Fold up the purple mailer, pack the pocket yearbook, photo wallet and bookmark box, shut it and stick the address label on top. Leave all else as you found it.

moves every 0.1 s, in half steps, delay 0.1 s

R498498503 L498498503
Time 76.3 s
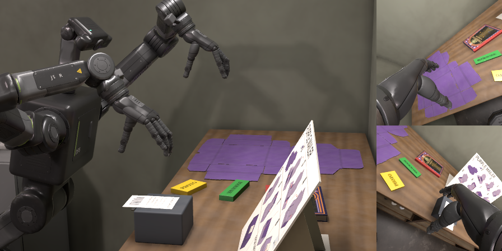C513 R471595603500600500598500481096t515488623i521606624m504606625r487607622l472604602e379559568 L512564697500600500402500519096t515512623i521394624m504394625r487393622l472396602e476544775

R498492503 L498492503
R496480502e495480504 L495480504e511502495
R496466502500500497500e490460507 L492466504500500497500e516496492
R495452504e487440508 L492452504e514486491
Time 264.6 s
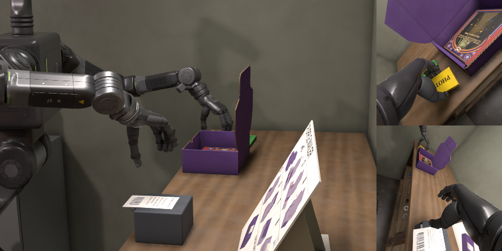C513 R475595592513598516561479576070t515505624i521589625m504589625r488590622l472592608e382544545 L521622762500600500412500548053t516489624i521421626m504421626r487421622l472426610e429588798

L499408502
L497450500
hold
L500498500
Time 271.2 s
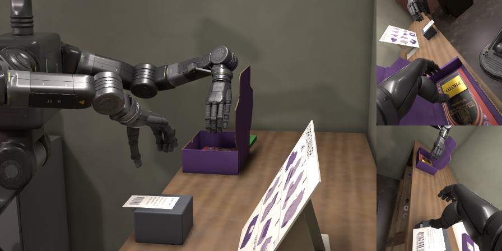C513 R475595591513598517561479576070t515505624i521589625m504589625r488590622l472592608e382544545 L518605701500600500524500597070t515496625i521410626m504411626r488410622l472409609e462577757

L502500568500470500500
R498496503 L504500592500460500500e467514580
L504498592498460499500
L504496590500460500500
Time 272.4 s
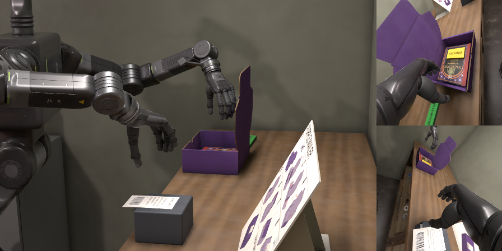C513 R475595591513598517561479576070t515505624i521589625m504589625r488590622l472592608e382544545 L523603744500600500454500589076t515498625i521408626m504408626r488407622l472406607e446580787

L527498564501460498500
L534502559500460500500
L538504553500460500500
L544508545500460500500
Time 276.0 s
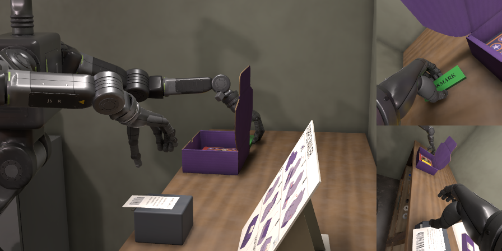C513 R475595591513598517561479576070t515505624i521589625m504589625r488590622l472592608e382544545 L552633767500600500404500528036t516484624i521432626m504433625r488434622l472435609e452583775

L499466502t500480496i500510497m500507498r500503499l500501500e499486512
L499436502t499481496e500476517
L497406500
L499388502
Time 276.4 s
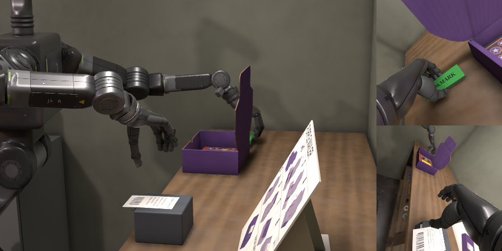C513 R475595591513598517561479576070t515505624i521589625m504589625r488590622l472592608e382544545 L552627767500600500404500528034t516482625i521432625m504433625r487434622l472437609e452581777

L499382502
L499406502
L497450500
hold
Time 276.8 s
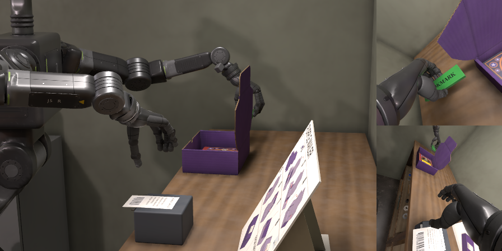C513 R475595591513598517561479576070t515505624i521589625m504589625r488590622l472592608e382544545 L552606767500600500404500528034t516482625i521432625m504433625r487434622l472437609e453573780

L499498502
hold
L494496501500504500500
L476494502500516500500
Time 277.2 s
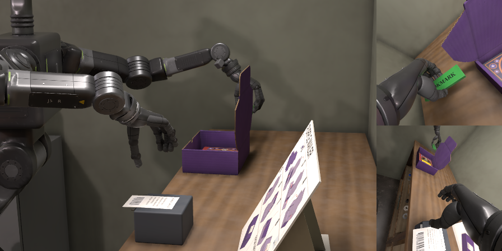C513 R475595592513598517561479576070t515505624i521589625m504589625r488590622l472592608e382544545 L552605767500600500404500528034t516482625i521432625m504433625r487434622l472437609e454572780

L455490504500530500500
L443488503498538499500
L444488496498542499500
L448490487500542500500t498481496
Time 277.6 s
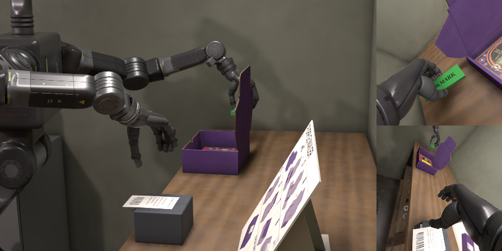C513 R475595591513598517561479576070t515505624i521589625m504589625r488590622l472592608e382544545 L545604767500600500410500543034t516482625i521432625m504433625r487434622l472437609e450574785

L450492476500542500500
L454494471499540502500
L458494467499540502500
L461494462499540502500
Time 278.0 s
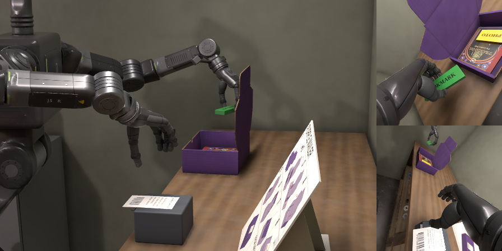C513 R475595592513598517561479576070t515505624i521589625m504589625r488590622l472592608e382544545 L535602763501600500426500567034t515482625i521433625m504433625r487433622l472437609e446576788

L463496456500540500500
L468496452500540500500
L472498450500540500500
L474498447499542502500
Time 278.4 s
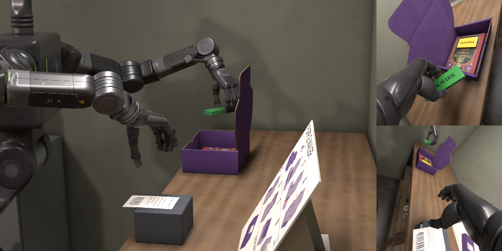C513 R475595592513598517561479576070t515505624i521589625m504589625r488590622l472592608e382544545 L528602755501600500446500584034t515482625i521433625m504433625r487433622l472437609e446577788

L478500445499542502500e518496479
L481502444499540502500
L485504442500540500500
L488502442500540500500
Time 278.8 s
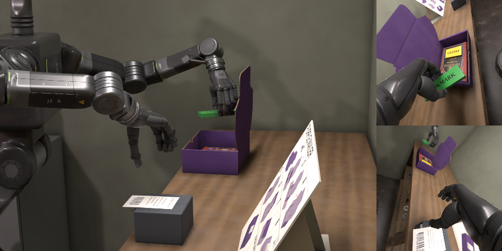C513 R475595591513598517561479576070t515505624i521589625m504589625r488590622l472592608e382544545 L524602744500600500472500596034t515482625i521433625m504433625r487433622l472437609e450577783

L491504441500540500500
L494504444499540502500
L500506446500540500500
L503508448500540500500
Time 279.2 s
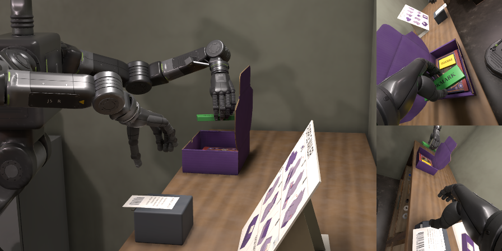C513 R475595591513598517561479576070t515505624i521589625m504589625r488590622l472592608e382544545 L522603732500600500499500600034t515482625i521433625m504433625r487433622l472437609e455576775

L506508455500538500500
L504504471500526500500
hold
hold
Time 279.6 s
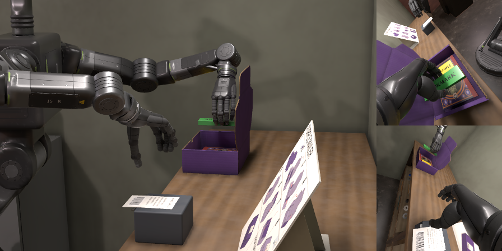C513 R475595591513598517561479576070t515505624i521589625m504589625r488590622l472592608e382544545 L524605723500600500524500597034t515482625i521433625m504433625r487433622l472437609e461572764

hold
hold
L496536495
L495574489
